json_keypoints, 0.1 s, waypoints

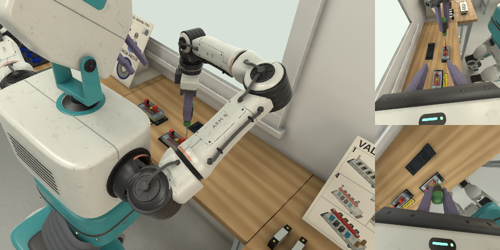R 420 -23 188, 0 0 -100, -82 -57 0, 29. L 452 243 238, 10 -76 -64, -99 -8 -7, 60. Base. Camera -213 -504 844, 60 45 -66, 64 -77 6
{"right": {"points": [420.0, -22.5, 307.8, 440.2, -8.8, 187.9, 400.1, -36.3, 187.8]}, "left": {"points": [439.3, 334.3, 314.7, 412.2, 239.5, 235.4, 491.6, 245.8, 240.9]}, "base": [0.0, 0.0, 0.000]}

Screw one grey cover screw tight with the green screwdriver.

{"right": {"points": [421.3, -22.9, 306.0, 429.1, -17.0, 186.0, 412.6, -28.3, 186.1]}, "left": {"points": [439.5, 334.4, 314.5, 412.4, 239.6, 235.2, 491.8, 246.0, 240.8]}, "base": [-0.1, 0.0, 0.000]}
